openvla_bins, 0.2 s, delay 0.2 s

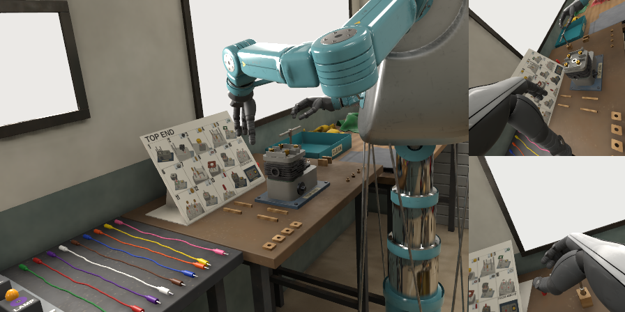R 238 -153 1513, -78 59 -20, -47 -35 81, 30, tips 15 24 124, 21 69 125, 4 69 125. L 31 -52 1024, 10 96 26, 20 24 -95, 96, tips 15 12 123, 24 -106 124, 6 -106 125. Base. Camera 498, -10 -96 -26

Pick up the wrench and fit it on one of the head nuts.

135 121 152 114 135 150 79 128 128 128 128 128 128 128 128 128 128 128 128 128 128 128 255 128 128 128 128 128 128 128 128 128 128 128 128
